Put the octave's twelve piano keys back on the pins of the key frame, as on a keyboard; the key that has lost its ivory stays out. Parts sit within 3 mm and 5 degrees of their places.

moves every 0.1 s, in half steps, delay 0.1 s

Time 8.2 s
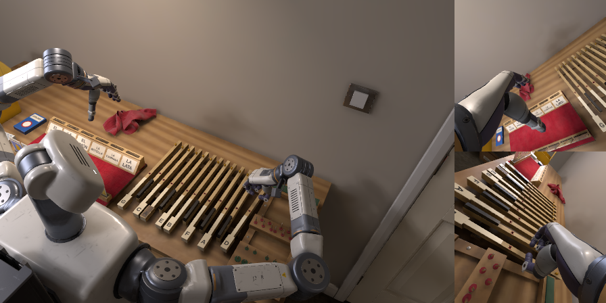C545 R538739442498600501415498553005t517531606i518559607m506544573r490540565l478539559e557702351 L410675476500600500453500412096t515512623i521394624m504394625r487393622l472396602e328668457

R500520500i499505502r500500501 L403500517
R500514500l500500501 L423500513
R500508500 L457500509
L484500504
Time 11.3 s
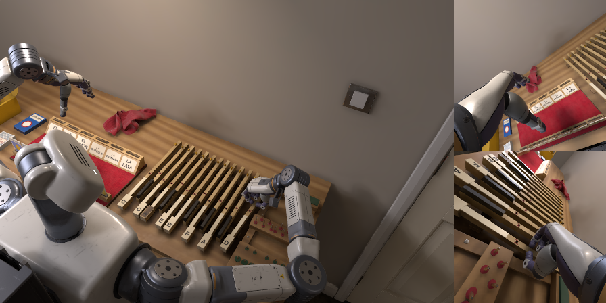C545 R538750442498600501415498553001t518534606i519557608m507544570r490540562l479539556e556705351 L391675479500600500453500412096t515512623i521394624m504394625r487393622l472396602e313675445

R500436500i500497499
R500448500
R500472500
hold
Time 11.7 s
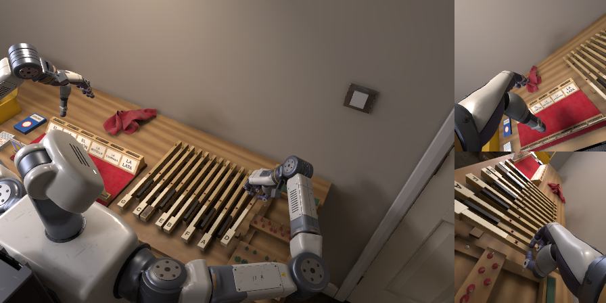C545 R538739442498600501415498553001t518534606i518557608m507544569r490541561l479540556e557702352 L391675479500600500453500412096t515512623i521394624m504394625r487393622l472396602e313675445

hold
hold
R502488498500498500500
R505476491498494502500
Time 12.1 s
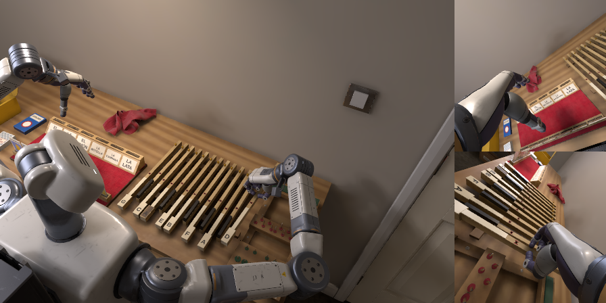C545 R538738442498600501415498553001t518534606i518557608m507544569r490541561l479540556e557701352 L391675479500600500453500412096t515512623i521394624m504394625r487393622l472396602e313675445

R521472468495490507500
R536482444493488511500e507488471
R547496434495490509500e509488459
R544506441497494506500
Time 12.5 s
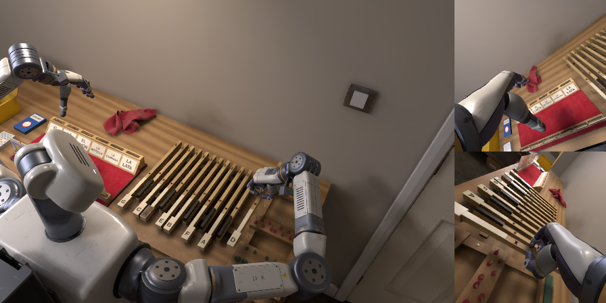C545 R541733436494600498412496548001t518534606i518557608m507544569r490541561l479540556e557700350 L391675480500600500453500412096t515512623i521394624m504394625r487393622l472396602e313675445

R530510462
R516510482
hold
R500504500
